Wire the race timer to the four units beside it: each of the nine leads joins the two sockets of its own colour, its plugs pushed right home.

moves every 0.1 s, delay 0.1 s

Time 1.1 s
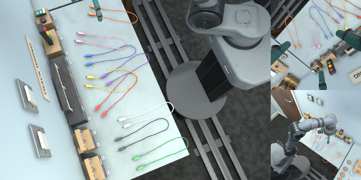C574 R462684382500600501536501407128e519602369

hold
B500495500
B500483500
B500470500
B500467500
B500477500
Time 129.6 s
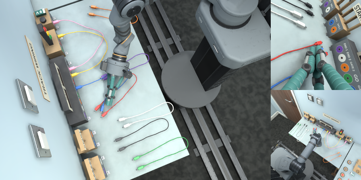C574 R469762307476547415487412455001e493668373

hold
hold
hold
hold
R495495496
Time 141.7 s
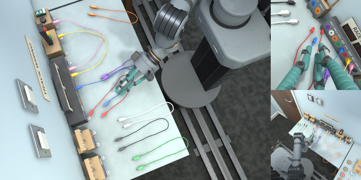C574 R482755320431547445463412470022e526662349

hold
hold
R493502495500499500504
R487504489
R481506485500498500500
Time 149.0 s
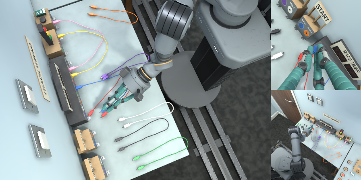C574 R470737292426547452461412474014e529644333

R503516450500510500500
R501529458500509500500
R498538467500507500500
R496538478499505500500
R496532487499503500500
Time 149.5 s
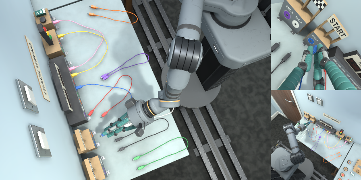C574 R470750270419547465457412480014e534661314

R497518495
R499507499
hold
hold
R500500500
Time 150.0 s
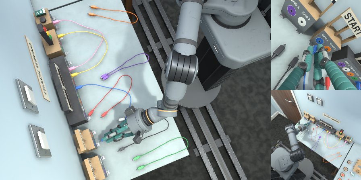C574 R469756267419547465457412482014e534666313

hold
hold
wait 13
R494500497
R488500495
R487501495
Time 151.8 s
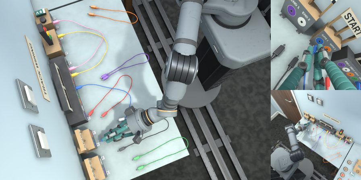C574 R467756267418547466457412482014e532666313

R491500496
R493499497
R494499498
hold
hold
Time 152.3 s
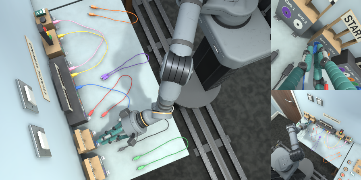C574 R464756265419547466456412481014e530667313

hold
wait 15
R495499498
R489498497
R483497496
R481496495
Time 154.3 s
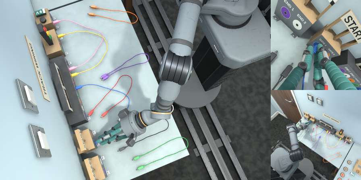C574 R462756265419548466456412481014e528666313

R483496496
hold
R484497496
R490498497
R496500499
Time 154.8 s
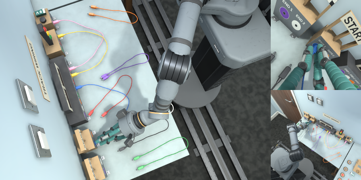C574 R462756265420549466455413481014e528666313

R498500499
hold
hold
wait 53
R500500500500500500500
hold
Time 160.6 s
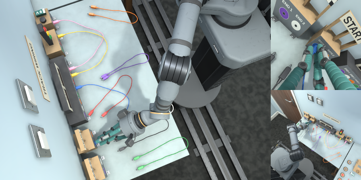C574 R462756265419547466456412482014e529667313

hold
hold
R500500500500500500510
R500500500500500500507
hold
hold
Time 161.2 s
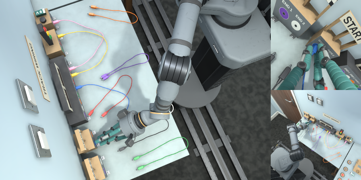C574 R462756265419547466456412482021e529667313

hold
R506495503
R514487507500500501505
R517479515500497501500
R513475524500493500500
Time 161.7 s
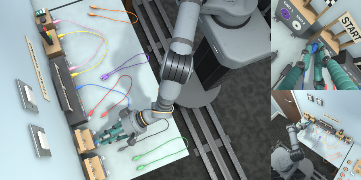C574 R466753267419547465457412481025e532661315

R501480535500489500500
R490490543500485500500
R485498546500483500500
R486501546500483500500
R487505545500483500500
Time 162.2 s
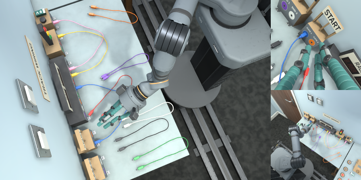C574 R464746287429547447463412471026e520653339

R486511545500483500500
R488518540500486499500
R490522533500490499500
R494518520500494500500
R498508508500497500500
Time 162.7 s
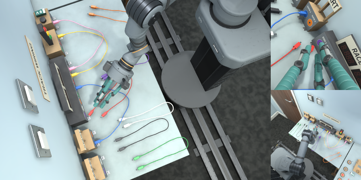C574 R458754307444547432470412464026e503660361

hold
hold
R494503494500499500500
R488507487500498500500
R485510483500497500500
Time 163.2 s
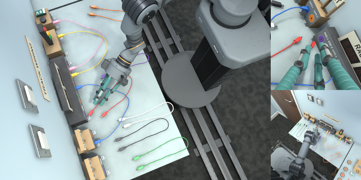C574 R457755306446547430472411463026e501662361

R485512483501496500500
R489513487500496500500
R493514492500497500500
R497512496
R499507497500499500474
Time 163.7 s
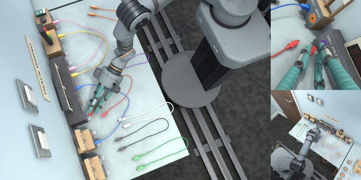C574 R451762299450547427474412461026e497670360

R500504499
R499504500
hold
hold
hold
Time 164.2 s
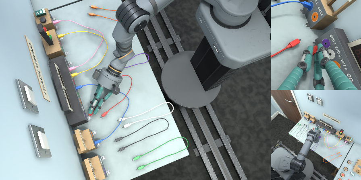C574 R451763299451546426474411461014e497671360

hold
hold
hold
hold
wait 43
R505494510
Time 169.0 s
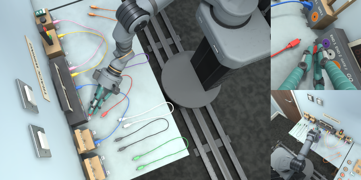C574 R451764299451547426474411461014e497671360

R511484520
R510467521500502500500
R506454516500503500500
R501448512500505500500
R498447512500506500500
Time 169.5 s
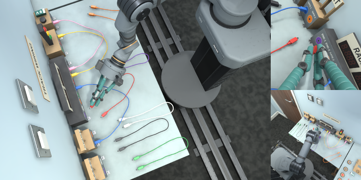C574 R454748307448547429473412461014e501652365

R494451520499507500500
R490456529499507500500
R486465537499507500500
R483473543500508500500
R481482548500509500500
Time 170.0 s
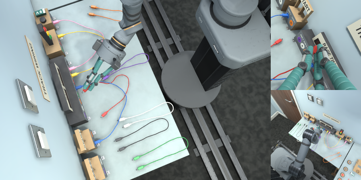C574 R450726321439547436468412466014e506632377

R481489549500509500500
R480498550500509500500
R480506550500509500500
R481515548500509500500
R482521546500509501500
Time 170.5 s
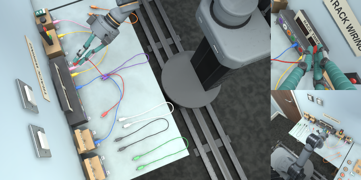C574 R439724348430547447462412472014e503632392

R483528543500508501500
R484533541500508500500
R484535539500508500500
R484535538500508500500
R483535536501507500500
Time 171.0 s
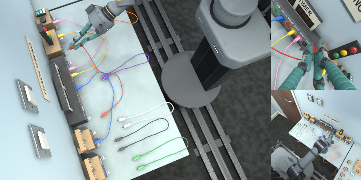C574 R430740370422546457459411478014e496649404

R482535534501506500500
R483530527500504499500
R486523520500503499500
R492512510
R498504503
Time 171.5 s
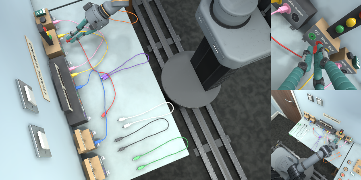C574 R422756385420547464457412481014e493663412

hold
hold
hold
hold
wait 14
R494500497
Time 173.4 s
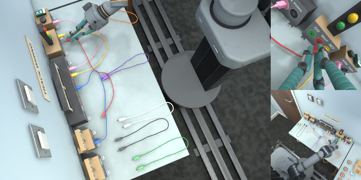C574 R422756385419547464457412481014e493663411

R489501495
R488501495
R491500496
R493500497
R492500496
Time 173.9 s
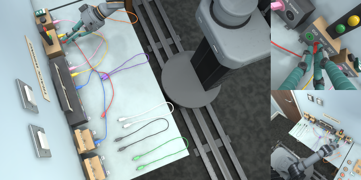C574 R417756383420547464457412481014e491664410

R488499493
R485498490
R483497489
R485497489
hold
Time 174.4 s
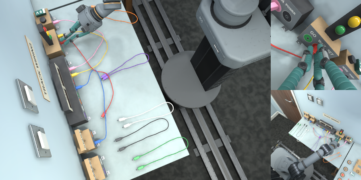C574 R415756382420549465454413481014e490663408

R486496490
R492498494
R497499498
R498499498
R498499498
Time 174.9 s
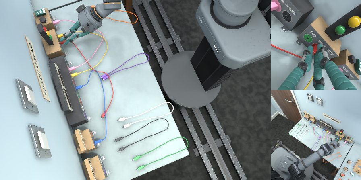C574 R415756382420548465456412481014e491664408

hold
hold
hold
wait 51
R500500500500500500500
hold
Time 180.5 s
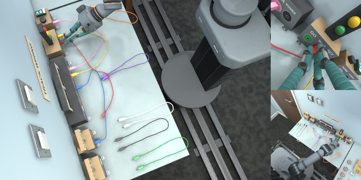C574 R415756382420548464456412481014e491664409

hold
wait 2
R500500500500500500510
R500500500500500500507
hold
hold
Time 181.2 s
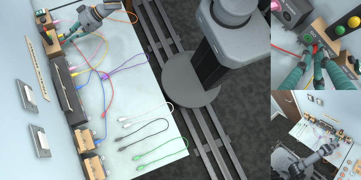C574 R415756382420548464456412481021e491664409

R505495502500500501500
R515487505
R524479501500499501505
R529475490500497500500
R531480475500495500500
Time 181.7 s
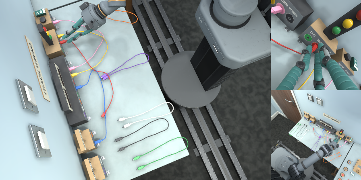C574 R423750383419547464457412480023e494655409

R530490462500494500500
R529498455500493500500
R529501453500493500500
R530500454499493500500
R530500454499492500500
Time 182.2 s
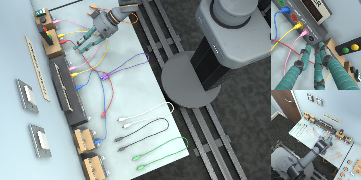C574 R439746362424547455459412476026e497652393

R529500454500492500500
R529501454500492500500
R529500454500492500500
R530500455500492500500
R530500454500493500500
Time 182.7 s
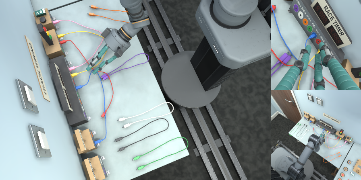C574 R454746337431547445463412470026e503652374

R530501455500493500500
R529503455500493500500
R528508456500494500500
R525515460500495500500
R521522468500496500500
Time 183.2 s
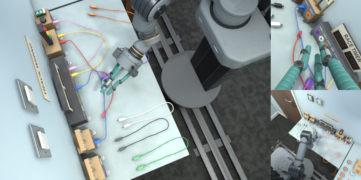C574 R470748314438547437467412466026e513655354

R514519479
R507510491499499500500
hold
hold
hold
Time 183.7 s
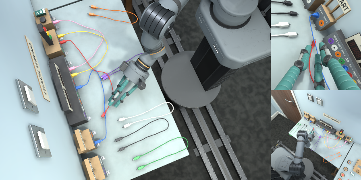C574 R475755306440546435469411466026e516661350

R496504505501493500500
R494509510501485500500
R493512512500482499500
R495513509500481499500
R498513503500481500500
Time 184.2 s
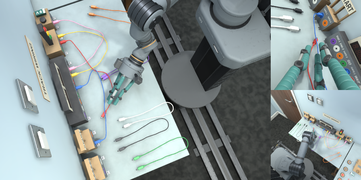C574 R473758310454547425476412460026e501665364

R498514500500484500500
R496510493500496500500
R493504486500507500500
R492501480500510500500
R490501479501509500500
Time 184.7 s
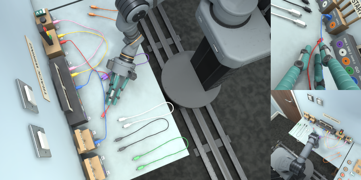C574 R471763306462547420480412458026e498669363

R488501479500508500500
R488501480500506500500
R493501487500504500500
hold
hold
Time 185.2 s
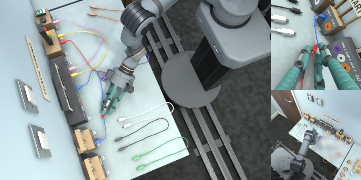C574 R466763298454547425475412460026e502669355

hold
R498502498
R497502497500499501474
R497503497
hold
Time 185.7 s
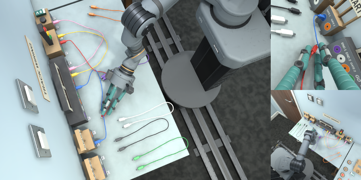C574 R466763298455547424476411460022e501669355

R497502499501501500500
hold
hold
hold
hold
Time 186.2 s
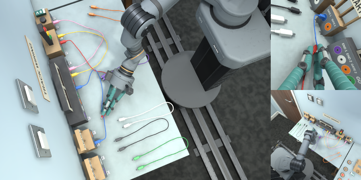C574 R465763297454547425476412460014e501669354

hold
hold
hold
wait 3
R506499512
R512498525
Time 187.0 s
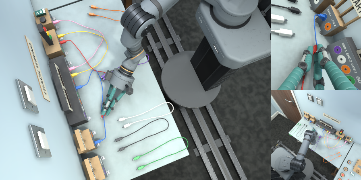C574 R466763297454547425476412460014e501669355

R517494536
R520489541
R519479539499502500500
R515470531499505500500
R509478516
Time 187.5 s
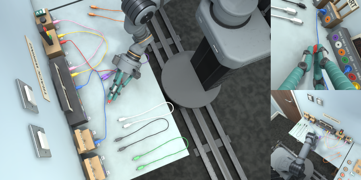C574 R474757317452547426474412460014e504661367

hold
hold
R499500499
hold
hold
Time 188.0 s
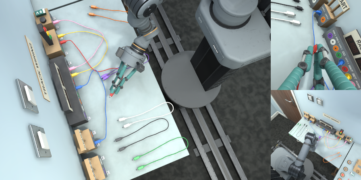C574 R476753319451547427474412461014e504659367

hold
hold
hold
hold
hold
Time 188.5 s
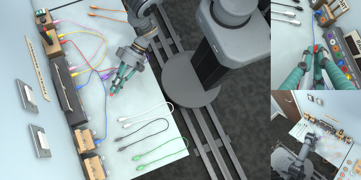C574 R476753319451547427474412461014e504659367

hold
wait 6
R503485503500507500500
R506470506500514500500
R505464509500518500500
R500467511500519501500
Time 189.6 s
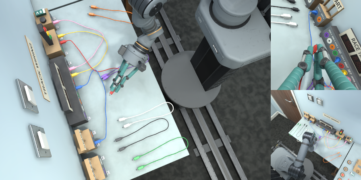C574 R478745321442548434468412464014e514650361

R494471514500519501500
R492471515499519500500
R491471516499518500500
R490470518500518501500
R489467521500517501500
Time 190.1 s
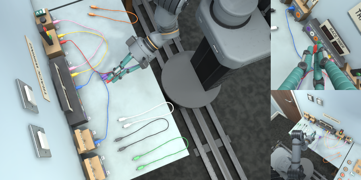C574 R474729329424547456459412477014e529633356

R488468524500514500500
R489485532500508500500
R490505541
R491516546
R491519546
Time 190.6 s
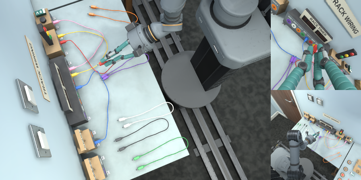C574 R468722346417547469456412484014e526629367

R488521544500500500500e476522542
R485523538
R480524516
R475524491
R475518468
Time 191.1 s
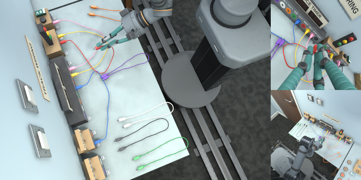C574 R460734362417546469456411484014e514642380

R480513457
R482513455
R481519459
R480528467
R480534476
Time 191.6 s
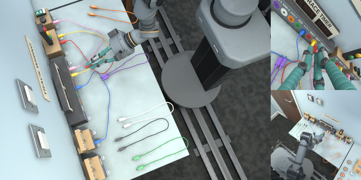C574 R449743342417547470456412484014e510651364

R484532485
R489525492
R494514496
hold
R501500499
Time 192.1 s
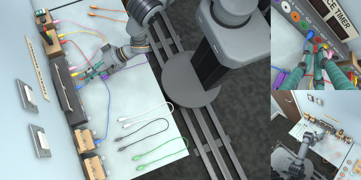C574 R442756336417547470456412484014e506662361

hold
hold
hold
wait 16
R493501497
R487502494
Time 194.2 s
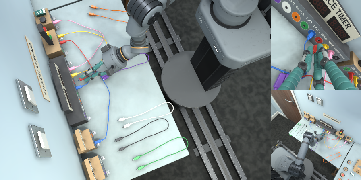C574 R442756336417547470456412484014e506662361

R487501494
R491500496
R493499498
R492499497
R488498495
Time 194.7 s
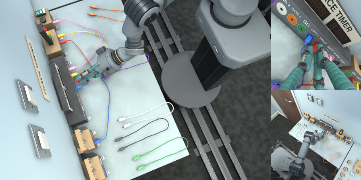C574 R437757334417547470456412483014e503663361

R485497493
R485496493
R485496493
R485497493
R486497493
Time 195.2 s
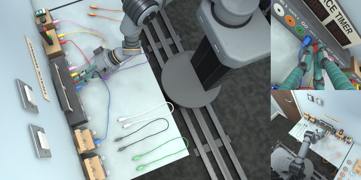C574 R435756333418550470454413483014e502661361

R491499495
R496500498
R497501499
hold
R497500498
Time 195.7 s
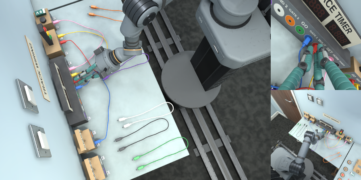C574 R435756333417547470456412483014e503663361

hold
hold
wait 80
R499501500500500500500
hold
hold
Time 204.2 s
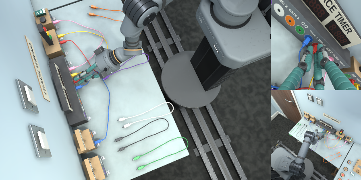C574 R435756333417547470456412483014e503663361

hold
R500500500
hold
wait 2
R500500500500500500510
R500500500500500500507
